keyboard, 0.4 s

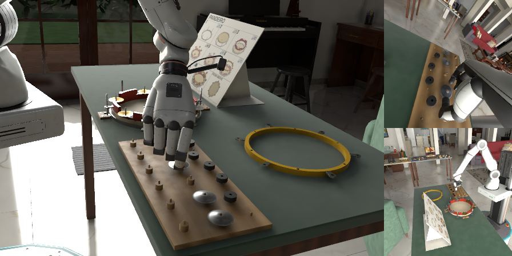R -6 403 768, 0 100 0, 2 0 -100, 28, tips 23 32 155, 23 101 156, 9 62 105, -14 57 93, -30 56 85. Base. Camera 426, 2 38 92, 100 -6 0

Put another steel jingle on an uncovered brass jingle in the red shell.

> f8
